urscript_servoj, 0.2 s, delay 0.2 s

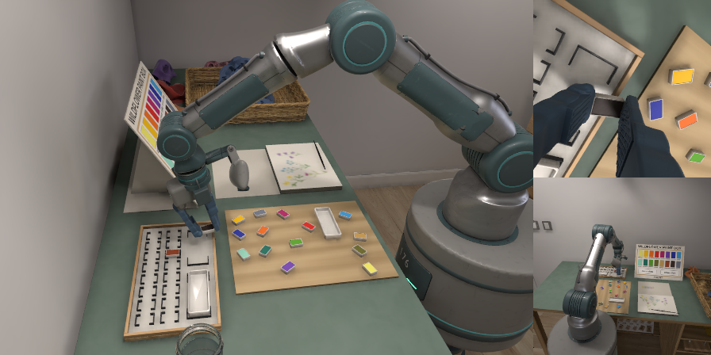R joints 8 50 77 -6 66 -109, 629 -104 56, -24 -6 -97, -94 -23 24, 28. Torso joints 161. Base. Camera 651 634 671, -16 -82 -55, -98 17 4
servoj([0.1355, 0.8789, 1.3437, -0.0985, 1.1468, -1.8938])
rq_move(176)
set_torso([0.161])
set_base([0.000, 0.000, 0.0000])

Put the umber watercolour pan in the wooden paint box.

servoj([0.1341, 1.0832, 0.9449, -0.0234, 1.3320, -1.6920])
rq_move(185)
set_base([0.000, 0.000, 0.0001])
